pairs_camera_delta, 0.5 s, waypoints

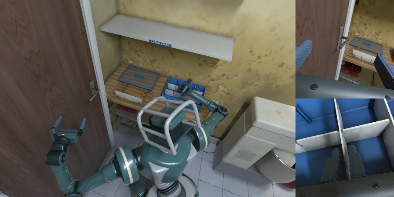R 316 -61 1472, 19 4 98, 94 28 -20, 15. L -384 108 864, 2 -68 74, 99 9 6, 110. Base. Camera 1066, 5 -68 -73

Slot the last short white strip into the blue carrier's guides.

R: position x=-21 y=-38 z=-44 rotation rx=+0.3 ry=-3.0 rz=-3.2 grip=+3 | base forward=+0 left=+0 turn_left=+0.0
